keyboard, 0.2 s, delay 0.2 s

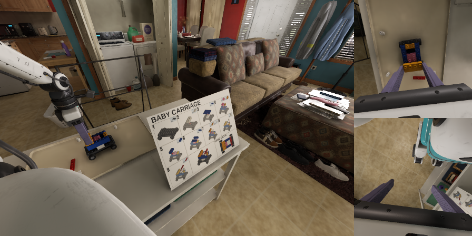R 250 245 -51, 0 100 0, -82 0 57, 128. L -408 423 403, -1 100 -1, 63 0 -77, 62. Base. Head 35 38. Camera 530, 0 61 79, 100 0 0

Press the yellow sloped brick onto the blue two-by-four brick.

L> f1 x10
